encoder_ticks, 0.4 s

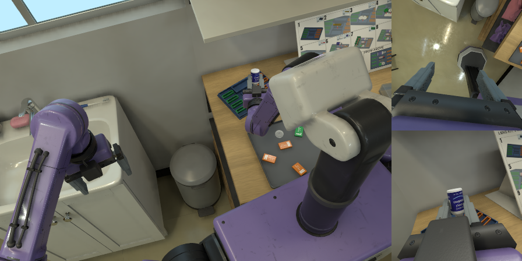R joints 108 -12 8 90 -111 -92 -167, 656 -223 928, 89 -45 -3, -45 -89 0, 31. L joints 159 80 60 120 9 -158 -67, 340 341 1205, 0 0 -100, 0 -100 0, 94. Torso joints 768. Base. Camera -71 197 1827, 56 -12 -82, -39 -91 -14
3277,1911,2139,3068,790,998,144,31,3852,2955,2732,3412,2152,248,1289,94,768,0,0,2048

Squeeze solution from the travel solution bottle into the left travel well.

3277,1911,2139,3068,790,998,144,1,3852,2955,2732,3412,2152,248,1289,94,768,0,0,2048
